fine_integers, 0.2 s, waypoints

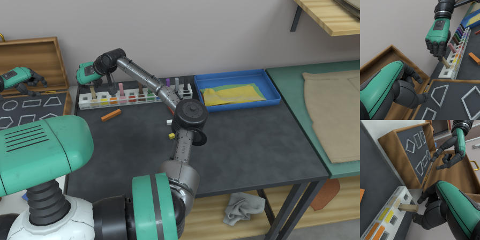R 721 -28 896, 53 3 -85, -2 100 2, 13, tips 15 28 124, 15 67 125, 6 44 74, -10 40 66, -22 39 59. L 695 144 926, 31 -36 -88, -58 67 -47, 12, tips 15 -28 125, 16 -67 126, 6 -43 74, -10 -40 66, -22 -39 59. Base. Camera -183 -200 1593, 69 -13 -72, -18 -98 1
72134,-2810,89635,-194,25857,338,1253,1518,2760,12412,1529,6663,12523,635,4361,7407,-961,3999,6580,-2163,3911,5905,69532,14351,92617,-10066,27112,-6787,1235,1529,-2766,12467,1564,-6686,12586,605,-4315,7429,-996,-4031,6568,-2169,-3902,5931,0,0,0

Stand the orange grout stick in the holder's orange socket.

71643,-2719,90635,-199,25803,297,1273,1532,2745,12415,1516,6640,12517,630,4372,7430,-964,3990,6580,-2146,3915,5909,69517,14316,92652,-9900,27080,-6742,1264,1542,-2750,12470,1552,-6694,12579,571,-4347,7375,-1002,-4030,6550,-2141,-3869,5905,0,44,1
